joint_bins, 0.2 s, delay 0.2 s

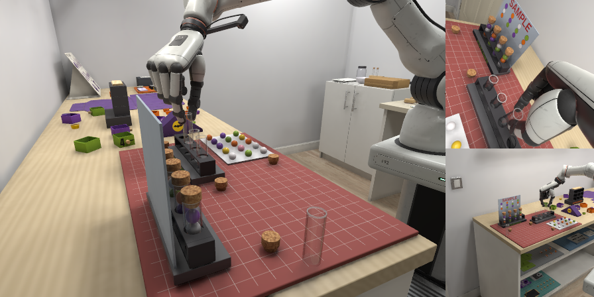R joints 33 37 63 14 75 -92, 722 -279 129, 0 -1 -100, 89 45 0, 8, tips 21 45 176, 22 84 178, 9 64 89, -15 60 80, -31 60 72. Torso joints 427. Camera 1007 302 277, -52 -78 -35, -83 56 -2

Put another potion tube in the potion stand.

128 129 129 129 126 127 0 128 128 128 128 128 128 128 128 128 128 128 128 128 128 128 128
